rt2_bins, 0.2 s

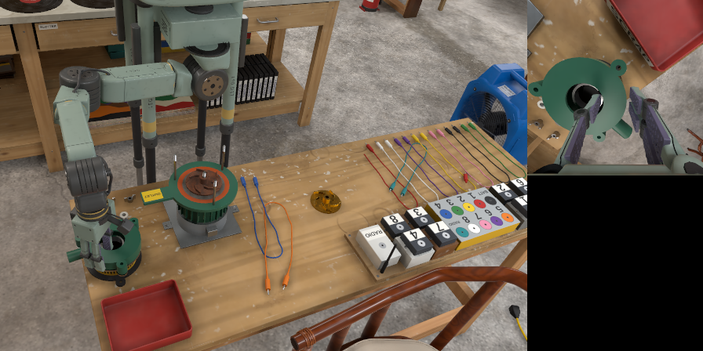R 651 -390 82, 0 1 -100, 76 -64 -1, 46. Base. Camera 1357 -430 998, -62 38 -69, 41 90 13

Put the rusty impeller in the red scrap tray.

0 128 128 148 127 127 128 157 128 128 128
